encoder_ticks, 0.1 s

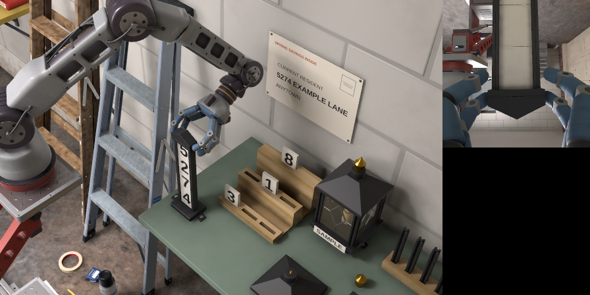R joints 30 49 86 -26 103 69, 555 -313 275, -88 2 -47, -2 -100 -1, 72, tips 18 -44 147, 18 44 147, -18 44 147, -18 -44 147. Torso joints 517. Camera -203 -1189 1373, 51 50 -70, 70 -71 0
2387,2601,3025,1757,3222,2832,72,18,-44,147,18,44,147,-18,44,147,-18,-44,147,517

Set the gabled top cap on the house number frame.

2387,2601,3025,1757,3221,2832,85,18,-51,147,18,51,147,-18,43,147,-18,-43,147,517
